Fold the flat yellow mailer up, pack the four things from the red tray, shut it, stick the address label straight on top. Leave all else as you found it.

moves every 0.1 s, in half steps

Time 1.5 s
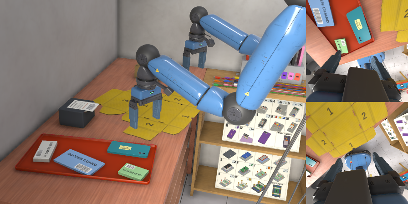C525 R549627609500600500571500571094e616589570 L500641512500600500571500571094e567607477

hold
B501499501
B505496504
B510491508
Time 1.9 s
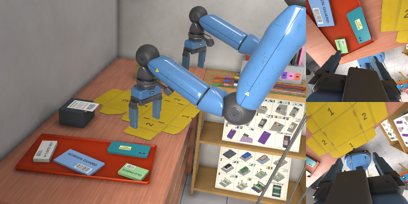C525 R548627610500600500570500571094e615589571 L499641512500600500570500571094e567607477

B514487512
B518483516
B523480519
B526477522
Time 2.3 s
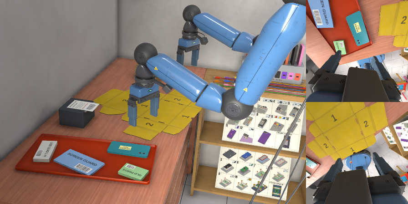C525 R541627617500600500566500575094e611589580 L498641517500600500566500575094e567607484

B529474524
B530473526
B532472528
B533471529
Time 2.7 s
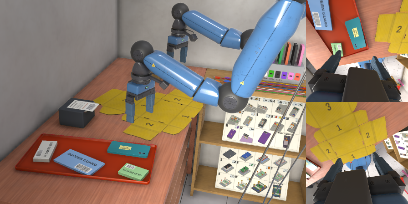C525 R529627626500600500560500580094e602589595 L494641523500600500560500580094e566607496

L500500500 B534470529
B534471529
B532472528
B530473526
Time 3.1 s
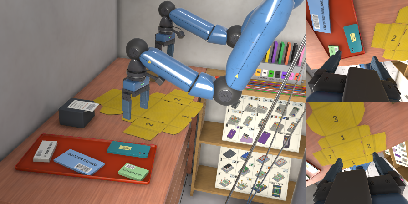C525 R516627635500600500553500585094e591589611 L490641530500600500553500585094e564607509

B528475523
B525478521
B521481519
B517484516
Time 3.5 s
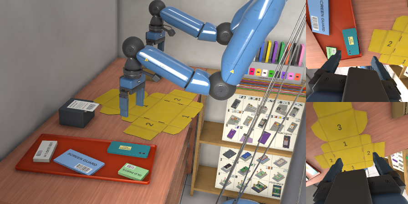C525 R506627641500600500547500588094e582589622 L487641534500600500547500588094e562607518

B514488512
B509492507
B504496503
hold
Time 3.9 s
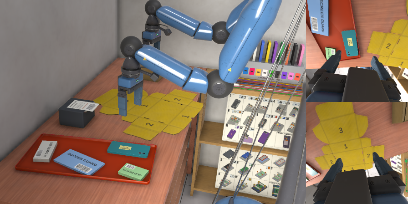C525 R502627643500600500546500589094e578589626 L485641535500600500546500589094e561607522

hold
R502526487499500502460 L497508525500500500460
R502560479495500502460 L489520559500500500460
R500590473491500505460 L481532589500500500460
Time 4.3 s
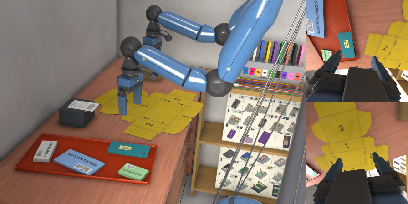C525 R503633640499600498546502589094e580590625 L485643541500600500546500589094e559607524

R500608469488500507500 L477540607
R501616462488500507460 L477546611500500500460
R501616461488500507460 L479554608502500501460
R501604465489500508460 L482572591502500501460
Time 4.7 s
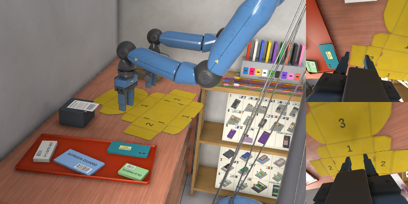C525 R503661632495599488545513588032e584594624 L479656567500600500546500589039e552603533

R502588472492500507461 L487586576502500501460
R502558483494500504500 L492580558502500501468
R501528494 L493564541
R500508500 L496538522
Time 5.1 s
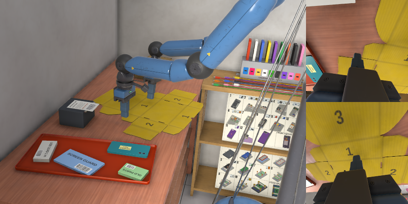C525 R503672629492599485545517588000e584593623 L477671578501600500546500589000e546598540

L498514508
L500502500
hold
hold
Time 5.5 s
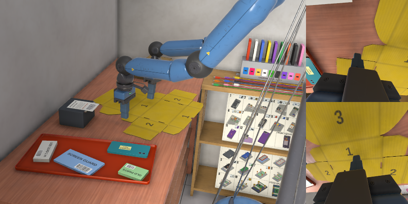C525 R504672629492598485545517588000e584593623 L477673579500600500546500589000e545597541

R500500500
R500504500 L500502500
R500520500 L499516502
R498534499500498500500 L499530502500498500500
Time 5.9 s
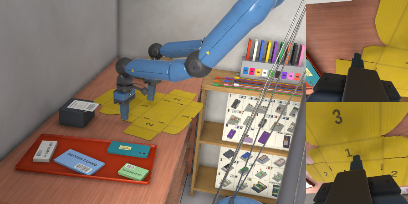C525 R503674629492599485545517588000e583593623 L477674579500600500546500589000e545597541

R497536501 L499534502
R497528501 L500528504
R497514501 L505514512
R502510501 L510504516
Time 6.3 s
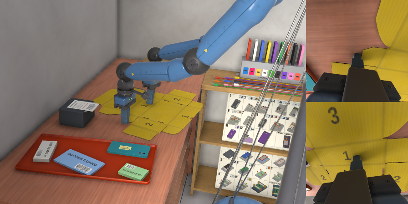C525 R503679629492599485544517588000e579589624 L478680581500600500545500589000e543595543

L506502514
R502510501500500500500 L503498512
L503486512503500499500
L505472513509500495500
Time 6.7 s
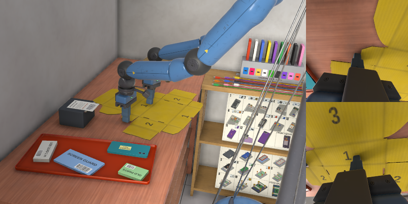C525 R503679629492599485544517588000e579590624 L478678582500600501544499590000e544595544

R502510496 L509462518523500489500
L512458526535502484500
L518458540539502479500
L526464553537500478500
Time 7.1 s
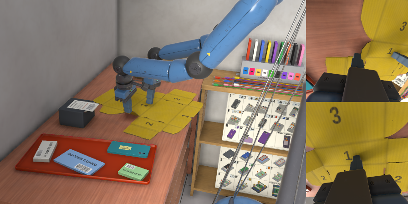C525 R503679629492599486544517588000e579589624 L481668588512596524543473586000e544597539

L532478562527500486500
L535498566512500493500
L529516563504500497500
L523530553496500503500
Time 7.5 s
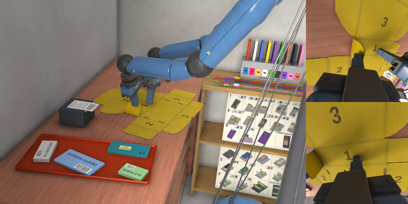C525 R503679629492599485544517588000e579590624 L488669601516593532542464583000e545597542

L517544537485500508500
L512548526474500512500
R504506502 L506538514479500512500
R506498510 L502526505488500507500
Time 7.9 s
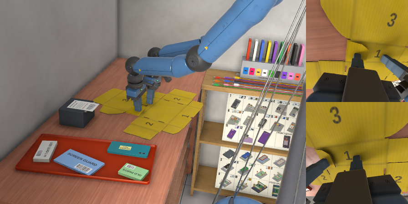C525 R503679629492598485544517588000e579590624 L490678606509598518544480587000e545594549

R516478535504500497500 L499516502494500504500
R526462561506500496500 L500508500
R538466586511500496500 L503510499498500499500
R550482602514500494500
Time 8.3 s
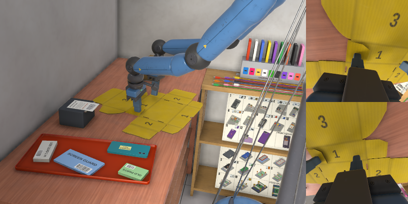C525 R510672644494599491544511589000e586594627 L490678606508598516544483588000e544593551

R554494609513500491500
R551502605512500493500
R539518579510500494500
R524534552506500496500
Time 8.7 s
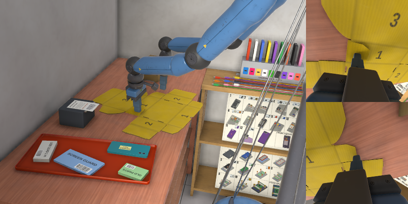C525 R520675664499600499545501589000e591596633 L490678606507599515544483588000e544593551

R508538524
R500534504503500499500
R495520493
R490506484
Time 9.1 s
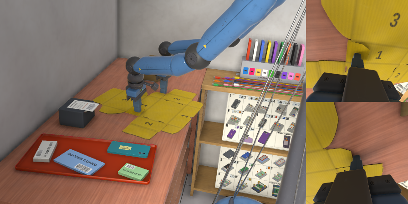C525 R520680665500600500545500589000e589594635 L490678606507599516544483588000e544593551

R491504482
R490502484
R490492484496500500500
R490478484492500503500
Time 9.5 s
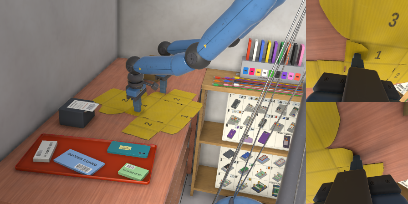C525 R519679664500600500545500589000e588594634 L490678606507599515544483588000e544593551

R489464481481500511500
R487458476470500516500
R482458464462500519500
R475462455459500520500
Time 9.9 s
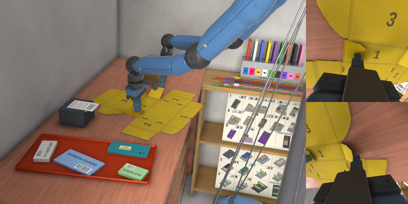C525 R517670659490598482544520587000e593597635 L490678606507599515544483588000e544593551

R470474443468498515500
R465490434480498508500
R465510434493500501500
R470524443503500499500 L504512497
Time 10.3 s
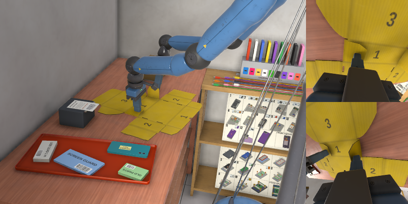C525 R510668645484593468542536584000e591596634 L490678606507598516544483588000e544593551

R478540458514500494500
R484550474521500488500
R489544486520500490500
R495530493517502493500
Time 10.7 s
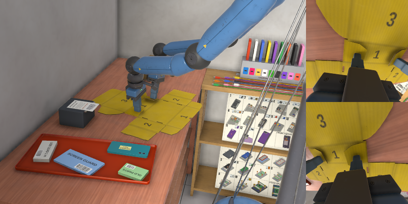C525 R507677639490598481544521588000e585593629 L490678606508598516544483588000e544593551

R496518498509502495500
R498510499504500497500
R500510500
hold
hold
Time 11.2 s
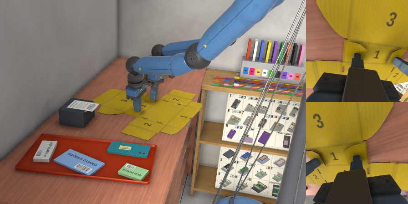C525 R507678639492599485544517588000e583592628 L490678606507598516544483588000e544593551

R501504503 L504506497501500498500
R505486509496500503500 L500488491504500497500
R508464520494500504500 L494466479506500496500
R518454536 L484454465
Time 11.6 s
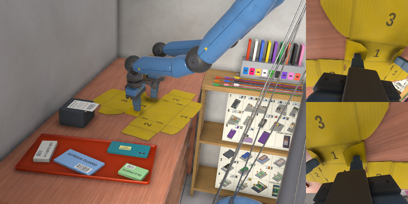C525 R507676640491598483544519588000e587595629 L489676605508598517544481588000e546595548

R528456547 L478456449
R534472552 L476470439
R540486546 L482488431
R555496502 L513498424495500502500
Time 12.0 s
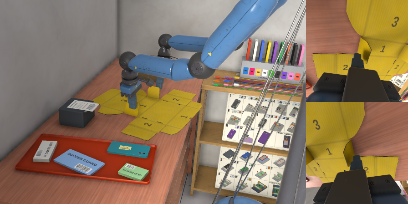C525 R515668652490598482544520587000e593598632 L485668591509598519544479587000e548599541

R568500453 L548502416491500505500
R569502414 L577506415488500505500
R563504390503500499500 L595510415486500506500
R557510383 L599514419483500507500
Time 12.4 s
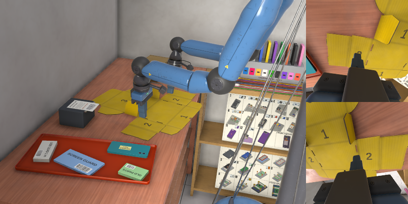C525 R529668636491598483544519588000e611607622 L499669573505599511545488589000e567608529

R551514387501500498500 L595520424483500507500
R548520397501500498500 L582526438488500505500
R547526409501500498500 L564528451492500503500
R540528437 L539520470495500502500
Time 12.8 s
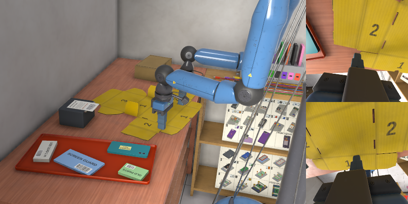C525 R540673613492599485544517588000e625611614 L517674559500600502545499589000e587611518

R527522467 L517510488
R513512486 L505504498
L500502500
hold
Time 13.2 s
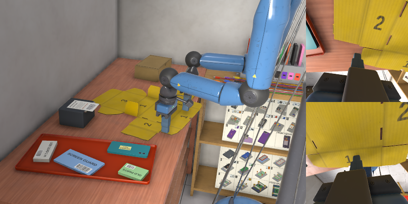C525 R544676608492598485544517588000e629611614 L520675557500600501545500589000e589612517

hold
R492516498 L493514501
R487530496501500498500 L488528501498502499500
R490524497 L491524505
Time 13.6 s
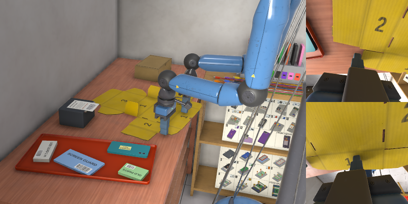C525 R543678608492598484544517588000e626611614 L519678557500600500545500589000e587612518

R494510499 L498514508
L505506513
R498510499 L508502520
L507496517
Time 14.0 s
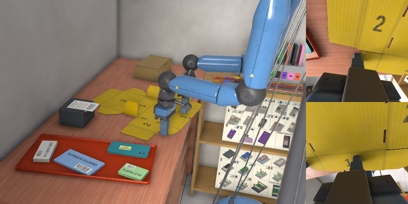C525 R542679608492599485545516588000e625611614 L519680559500600499545501589000e586611518

L505488513504500497500
L504472515512500495500
L508460520523500489500
L515456529536500482500
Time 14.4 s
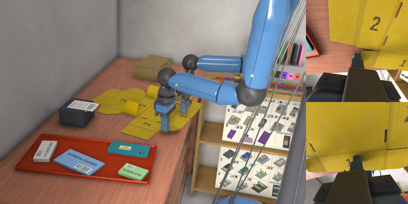C525 R542679608493599486545516588000e625611614 L520674561503600506545493589000e587611518

L520458541542500478500
L526466553536502480500
L532478562527502486500
L532498567514500494500
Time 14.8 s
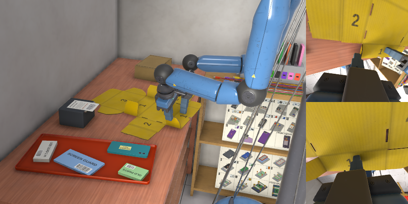C525 R542679608492599486545516588000e625611614 L525667571516594531543465583000e587612518

L530512561504500497500
L525530550494500504500
L517546537485500508500
L511546523480500510500
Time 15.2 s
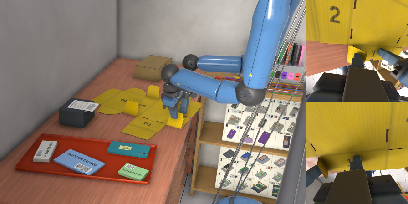C525 R542679608492599485545517588000e625611614 L530673582514595527543470585000e586611519

R504506502 L505536513479500512500
R510494512 L502526505485500508500
R522478528504500497500 L501516503494500504500
R537468556506500496500 L500510500
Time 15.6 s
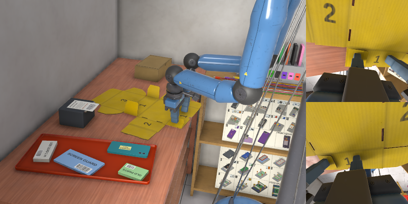C525 R544677611493599486545516588000e627611614 L531678584508598516545483588000e585611521

R548468584512500495500
R554478604512500493500
R554490609512500493500
R549506600512500493500
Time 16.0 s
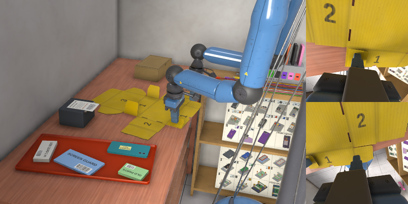C525 R555672631497600494545507589000e634611614 L531678584507599515545483588000e584611521

R542520583512500493500
R526532553
R509538522
R500530504503500499500
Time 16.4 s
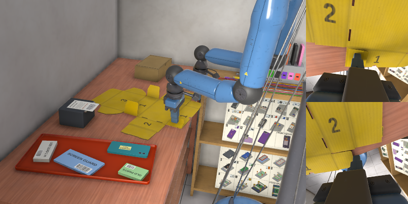C525 R562677643500600499545501589000e635611614 L531678584507599515545483588000e584611521

R495518496
R491508487
R489504481
R490500484
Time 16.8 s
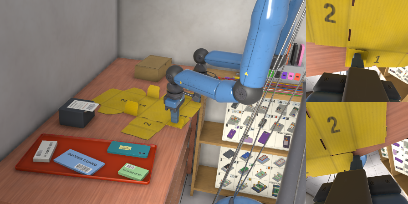C525 R561680642500600501546499589000e635611614 L531678584507599515545483588000e584611521

R489492486
R489476486491500505500 L502512501501500498500
R490464484482500509500
R487458476468500515500
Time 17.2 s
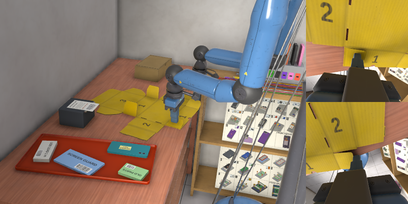C525 R560675640498600496546505589000e635611614 L531678584507599515545483588000e584611521

R481458466458500522500
R474462454461500521500
R468472442470498516500
R464488438482500509500
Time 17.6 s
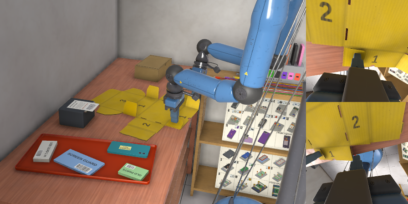C525 R556668633486595472543531585000e636612614 L531678584507599515545484588000e584611521

R465504439
R472526448504500497500
R478542458512500493500
R485546472520500490500
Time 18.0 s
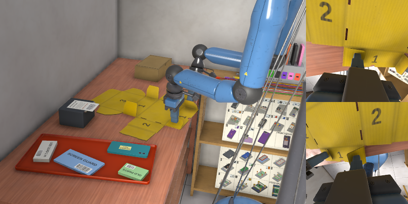C525 R549672619486595472543531585000e634611614 L531678584507599515545483588000e584611521

R490542484523500489500
R494532495518500491500
R498520499
R499510502
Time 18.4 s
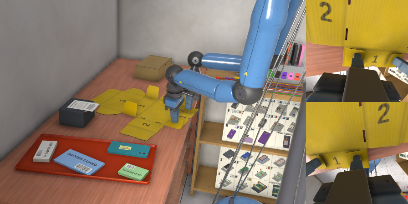C525 R548678617492598484545518588000e631611614 L531678584507599515545483588000e584611521

R499510502500500500500
hold
L503510499
R500500504498500499500 L502502496502500496500
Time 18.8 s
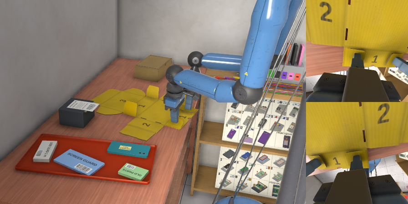C525 R548678617492598485545517588000e631611614 L531678584507599515545483588000e584611521

R505488509497500501500 L499490493
R511466523496500503500 L490468480504500497500
R519452534495500502500 L482450464505500498500
R526458546 L477458451
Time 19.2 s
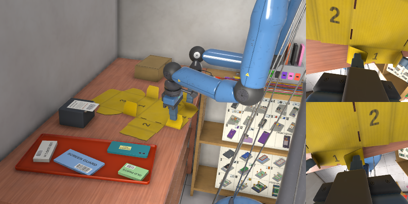C525 R550672621491598482545520587000e633612614 L529672580509598518545480587000e586612519

R531470555501500503500 L469472445
R533474552510500512500 L452484461500504500500
R531470537519502520540 L437490487501512503500
R524466519531506533540 L433492527506540510500
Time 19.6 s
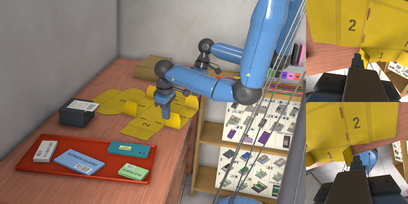C525 R557665632482598488543518588000e642611611 L519667572510598519548479585000e582611521

R514462503539506543540 L441494562513570515500
R499466488541506549537 L464496578515588519500
R481478480541508549500 L490500580514594520540
R473494473540506546500 L513504578516594521540
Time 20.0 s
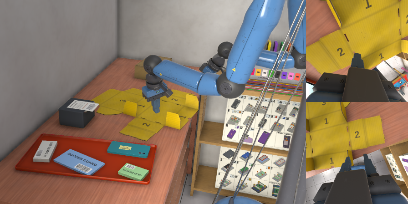C525 R557658630451585518544506589042e665607610 L510667587510597523590482539000e571609529

R471506468535504542500 L526506575517592520540
R478510472522502528500 L535510579517592520540
R488508483511500514500 L541514585515588519540
R495504493504500506500 L539526579511564514540
